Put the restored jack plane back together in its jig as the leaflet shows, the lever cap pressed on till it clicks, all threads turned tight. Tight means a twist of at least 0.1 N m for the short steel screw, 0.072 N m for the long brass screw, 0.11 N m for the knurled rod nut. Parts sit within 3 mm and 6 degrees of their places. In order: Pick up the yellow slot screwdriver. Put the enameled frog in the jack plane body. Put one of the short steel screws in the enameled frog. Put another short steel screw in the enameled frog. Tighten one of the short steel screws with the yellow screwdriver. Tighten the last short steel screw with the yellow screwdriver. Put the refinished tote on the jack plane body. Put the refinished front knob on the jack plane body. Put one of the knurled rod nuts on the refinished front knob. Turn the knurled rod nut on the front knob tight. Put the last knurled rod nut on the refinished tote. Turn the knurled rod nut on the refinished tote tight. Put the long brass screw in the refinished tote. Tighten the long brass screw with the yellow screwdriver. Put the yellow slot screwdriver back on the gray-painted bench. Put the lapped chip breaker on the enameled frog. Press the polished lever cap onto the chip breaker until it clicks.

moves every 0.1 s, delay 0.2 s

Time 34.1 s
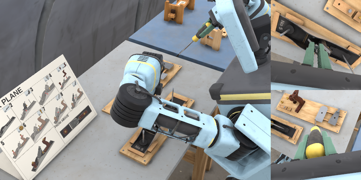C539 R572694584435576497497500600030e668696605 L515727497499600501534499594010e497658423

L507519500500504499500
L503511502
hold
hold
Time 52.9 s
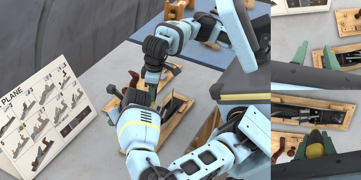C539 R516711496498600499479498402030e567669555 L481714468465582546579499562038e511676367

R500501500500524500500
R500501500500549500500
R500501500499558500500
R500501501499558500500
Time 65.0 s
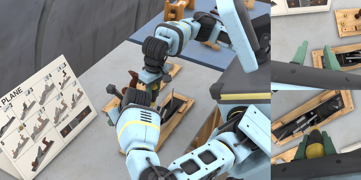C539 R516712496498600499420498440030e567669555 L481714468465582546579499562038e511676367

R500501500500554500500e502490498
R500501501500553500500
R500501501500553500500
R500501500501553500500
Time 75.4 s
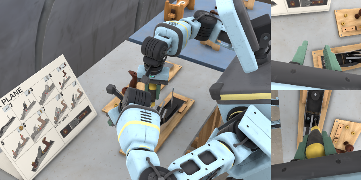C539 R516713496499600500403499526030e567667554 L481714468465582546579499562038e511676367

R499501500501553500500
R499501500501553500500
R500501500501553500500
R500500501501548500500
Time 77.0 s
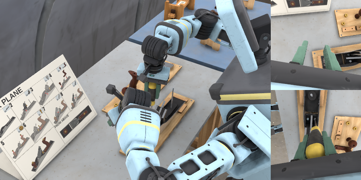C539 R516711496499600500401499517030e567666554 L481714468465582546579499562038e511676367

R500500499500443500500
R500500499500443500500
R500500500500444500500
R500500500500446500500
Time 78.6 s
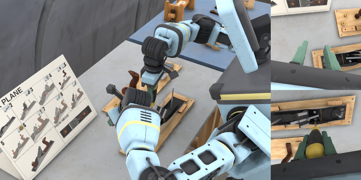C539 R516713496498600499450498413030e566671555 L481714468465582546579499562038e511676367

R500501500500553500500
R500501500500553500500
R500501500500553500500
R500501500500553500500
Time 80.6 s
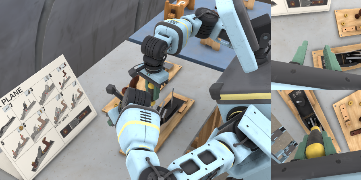C539 R516711496499600501425499566030e568664553 L481714468465582546579499562038e511676367

R500500500500441500500
R500500500500441500500
R500500500500441500500
R500500500500442500500
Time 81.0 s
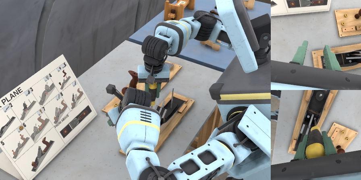C539 R516711496498600500401498483030e567668554 L481714468465582546579499562038e511676367

R500500499500443500500
R500500499500444500500
R500500499500445500500
R500500500500463500500
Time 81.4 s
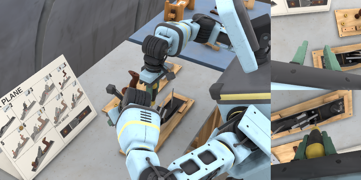C539 R516711496498600499449498414030e566671555 L481714468465582546579499562038e511676367

R500502500501486500500
R500503500
R500504500500500500500
R500503500
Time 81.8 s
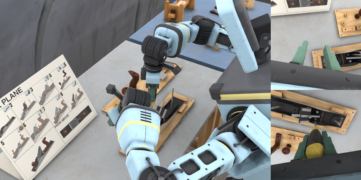C539 R516712496499600499491499400030e566673555 L481714468465582546579499562038e511676367

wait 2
R500500500
R500497500
hold
R500500500
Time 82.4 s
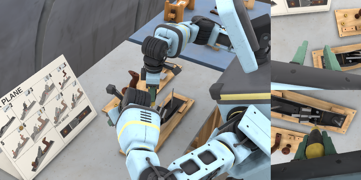C539 R516712496499600499491499400030e566673555 L481714468465582546579499562038e511676367

R500503500
R500504500
R500503500
hold
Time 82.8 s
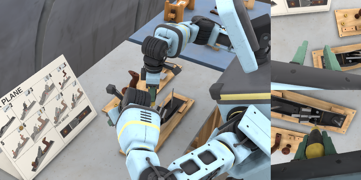C539 R516712496499600499491498400030e566673555 L481714468465582546579499562038e511676367

hold
R500500500
R500497500
hold
R500500500
R500503500
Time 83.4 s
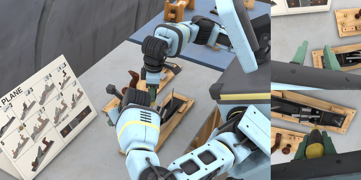C539 R516712496499600499491498400030e566673555 L481714468465582546579499562038e511676367

R500504500
R500503500
hold
hold
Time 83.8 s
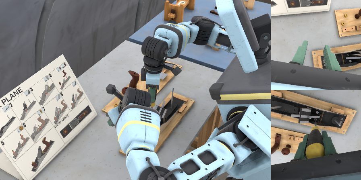C539 R516713496499600498491498400030e566673555 L481714468465582546579499562038e511676367

R500501500500522500500
R500501500500545500500e502493501
R499501500500554500500
R499501500500554500500
R500501500500554500500
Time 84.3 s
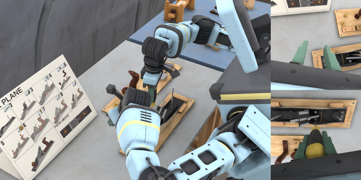C539 R516713496498600499459498409030e566672555 L481714468465582546579499562038e511676367

R500501501500553501500
R500501501500553501500
R499501500500553500500
R499501500500554500500
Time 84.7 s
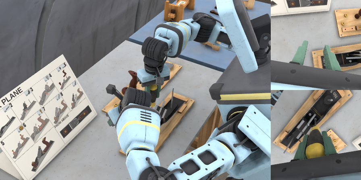C539 R516713496499600500405499468030e567669555 L481714468465582546579499562038e511676367

R500501500500554501500
R500501500500554501500
R499501500500553500500
R499501500500554500500
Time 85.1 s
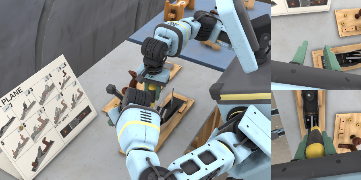C539 R516713496500600501412499547030e567667554 L481714468465582546579499562038e511676367

R500501500500554501500e503488499
R500501500501554501500
R500501500501550500500
R499501501500531500500
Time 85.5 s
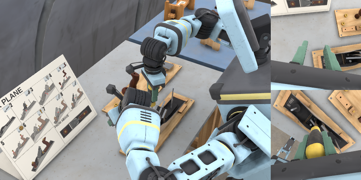C539 R516713496501600500473500596030e568664553 L481714468465582546579499562038e511676367

R499501501500511500500
hold
hold
R500501500501507501500
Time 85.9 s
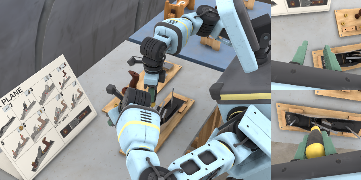C539 R516713496501600500521500598030e568662553 L481714468465582546579499562038e511676367

R500501500501515501500
R500501500501517500500
R499501501500517500500
R499501501500517500500
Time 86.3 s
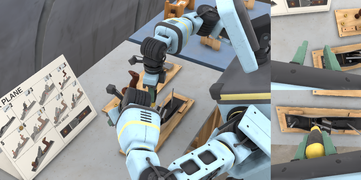C539 R516713496501600500532500595030e569661553 L481714468465582546579499562038e511676367

R500501501501516500500
R500501500501510501500
hold
hold
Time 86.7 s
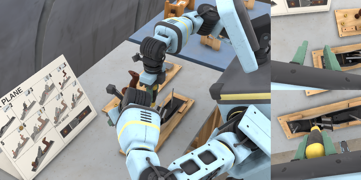C539 R516713496501600499555500583030e569660553 L481714468465582546579499562038e511676367

R499501501500512500500
R499501501500522500500
R499501500501516500500
hold
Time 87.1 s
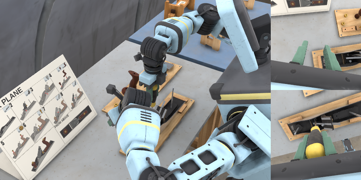C539 R516713496501600499563500577030e569659553 L481714468465582546579499562038e511676367

hold
R500501501
R500501501500501500500
R500501501500508500500
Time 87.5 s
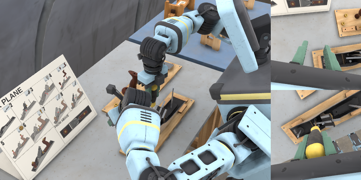C539 R516713496501600500574499568030e569659552 L481714468465582546579499562038e511676367

R500501501500514500500
R500501501501511500500
hold
hold
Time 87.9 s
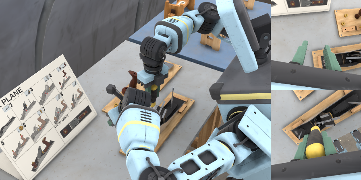C539 R516713496501600499580500560030e570658553 L481714468465582546579499562038e511676367

R499498501500496500500
R500493501500490500500
R500483500501484501500
R501477499500479501500
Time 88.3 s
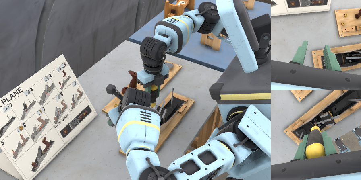C539 R516713496501600499581500558030e570658553 L481714468465582546579499562038e511676367

R502483498500469500500
R502492498500460500500
R502498498499456500500
R503499498499455500500
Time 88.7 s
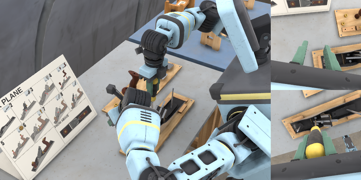C539 R517705496501600500557500582030e570656552 L481714468465582546579499562038e511676367

R503498498500454501500
R503498498500455501500
R503499498499455500500
R502499498499455500500
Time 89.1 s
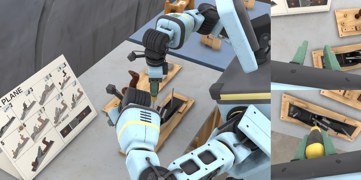C539 R518704495500600500492500600030e569659553 L481714468465582546579499562038e511676367

R502499498500455500500
R502498498500454501500
R503498498500455501500
R503499498500455501500
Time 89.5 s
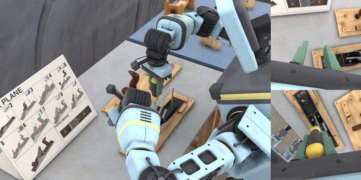C539 R519704494500600499430501572030e568663553 L481714468465582546579499562038e511676367

R503499498500454500500
R503498498500455500500e500498499
R502499498500455500500e504491501
R502498498500454501500
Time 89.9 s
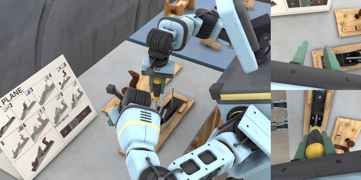C539 R520703493499600499401500511030e567665554 L481714468465582546579499562038e511676367

R502498498500454501500
R503499499500455501500
R503499498500454500500e500500500
R503499498501455500500e503492500
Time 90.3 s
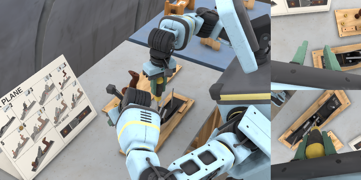C539 R521703492499600499417498445030e568664554 L481714468465582546579499562038e511676367

R502504498501458501500
R502510499500464501500
R501515500500478500500
R500516500
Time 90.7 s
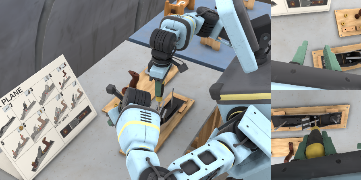C539 R522703492498600499470499405030e568664554 L481714468465582546579499562038e511676367

R500510500
R501503499500500500500
hold
hold
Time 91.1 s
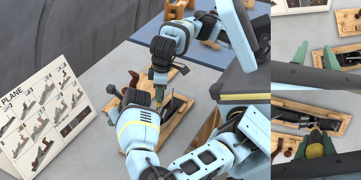C539 R523709492499600499489499401030e567668555 L481714468465582546579499562038e511676367

R500501500500498500500
R500503500500496500500
R501504501
R501504501
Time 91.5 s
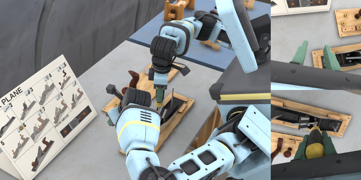C539 R523709491499600499490499401030e567668555 L481714468465582546579499562038e511676367

R500504500
R499505500
hold
hold
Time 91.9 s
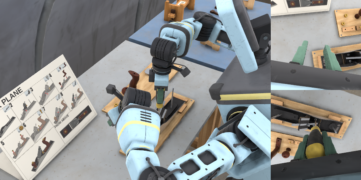C539 R523711492499600499492499400030e567669556 L481714468465582546579499562038e511676367

hold
R500501500
R500502500
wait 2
R500501500500524500500
R500501500499549500500e503490501
R500501500499559500500
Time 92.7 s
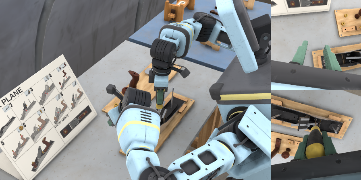C539 R523712492499600499492499400030e567670556 L481714468465582546579499562038e511676367

R500501500500559500500
R500501500500558500500
R500501500500559500500
R500501501500559500500
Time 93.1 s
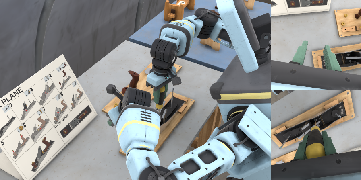C539 R523712492498600499422498437030e568665556 L481714468465582546579499562038e511675367

R500501501500560500500
R500500500500560500500e504487497
R500500500500559500500
R500500500500559500500
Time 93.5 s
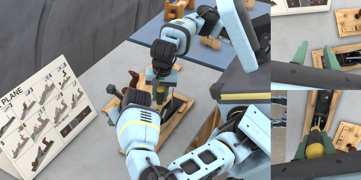C539 R523712492498600500402499522030e569662555 L481714468465582546579499562038e511675367

R500500500500559500500
R500500500500558499500
R500500500500554500500e504487495
R500497500500529500500
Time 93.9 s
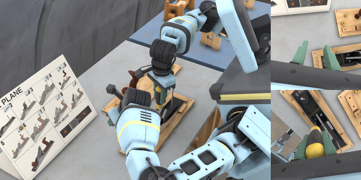C539 R523712492500600500456500590030e571656553 L481714468465582546579499562038e511676367

R500495500501499500500
R500495500501471500500
R500498500500451500500
R500500501500443500500
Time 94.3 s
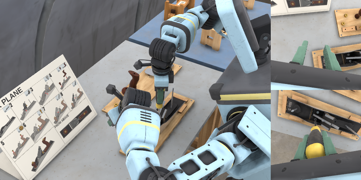C539 R523711492500600501498499600030e572653552 L481714468465582546579499562038e511676367

R500500501500441500500e497510504
R500500500500441500500
R500500499500441500500
R499500499500441500500
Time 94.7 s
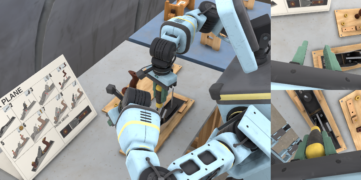C539 R523711492499600501426499568030e570658554 L481714468465582546579499562038e511676367

R499500500500441500500
R500500500500441500500e498508502
R500500500500441500500
R500500499500442501500
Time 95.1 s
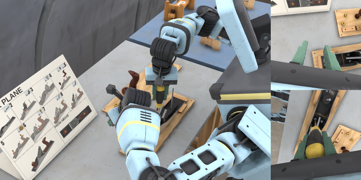C539 R523711492498600500401498485030e568663555 L481714468465582546579499562038e511676367

R500500499500441500500
R500500500501442500500
R500500500501446500500
R500501500500465500500
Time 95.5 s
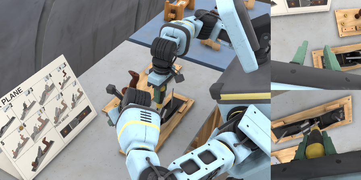C539 R523711492498600499450498413030e568667556 L481714468465582546579499562038e511676367

R500501500500488500500
R500503500
R500504500
hold
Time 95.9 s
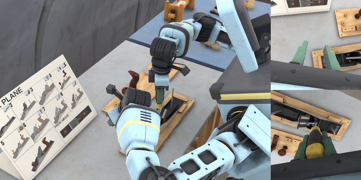C539 R523711492499600498501498400030e567670556 L481714468465582546579499562038e511676367

R500501500
hold
hold
R500501500500522500500
R500501500500544500500e502492501
